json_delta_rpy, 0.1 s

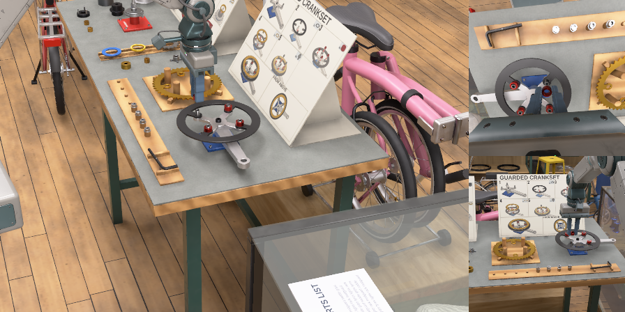R 628 -19 115, 1 0 -100, 14 99 0, 18. Base. Camera -69 -1473 985, 40 74 -54, 88 -47 1

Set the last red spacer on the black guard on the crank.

{"arm": {"position": {"x": 0.1, "y": 0.0, "z": -7.0}, "grip": 0.00}}
